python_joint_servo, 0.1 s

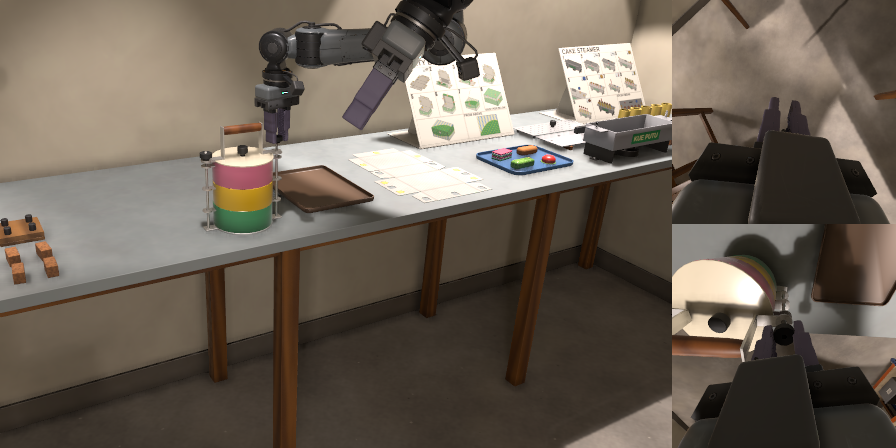R joints -10 -7 35 101 -2 -89 33, 299 -430 1006, 0 0 -100, -92 -39 0, 26. L joints 73 64 -97 136 -62 -52 115, 411 246 1239, 56 0 -83, -47 -83 -32, 14. Torso joints 751. Base. Camera 777 1030 1469, -37 -84 -41, -92 38 4
right.servo_j([-0.176, -0.128, 0.617, 1.761, -0.032, -1.545, 0.577])
right.gripper.move(0.026)
left.servo_j([1.274, 1.118, -1.684, 2.374, -1.079, -0.908, 2.006])
left.gripper.move(0.014)
torso.move(0.751)
base.move(0.000, 0.000, 0.000)

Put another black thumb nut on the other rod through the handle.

right.servo_j([-0.176, -0.126, 0.616, 1.748, -0.031, -1.533, 0.577])
right.gripper.move(0.000)
